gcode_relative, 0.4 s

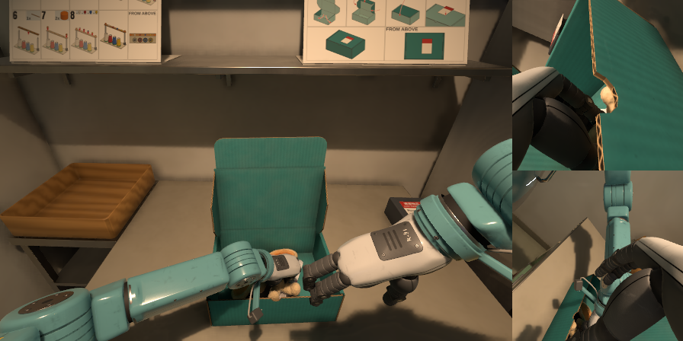R 316 -128 306, 18 0 -98, 3 100 1, 83, tips 15 -2 125, 21 96 125, 4 96 125. L 519 -66 44, 34 2 -94, -36 93 -11, 12, tips 15 -23 124, 22 -49 125, 3 -50 126. Base. Head 0 32. Camera 130 0 614, 85 0 -52, 0 -100 0

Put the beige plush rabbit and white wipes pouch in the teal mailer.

T2 G91 G1 X0.4 Y-0.9 Z-1.3 A0.0 B0.0 C0.0 S0.4
